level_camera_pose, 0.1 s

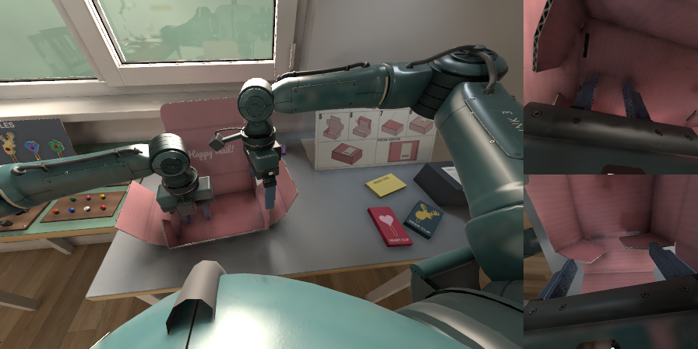R -2 342 303, 4 100 -9, -32 10 94, 110. L -167 416 264, 0 100 2, 97 0 24, 39. Base. Head -15 45. Camera 431, 0 70 71, 100 0 0
R500585326504600491468510594110 L458604316500600502597500524039 B500500500 E500500

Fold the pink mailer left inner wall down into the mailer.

R499587325502600494466506594110 L458609316500600501597500524040
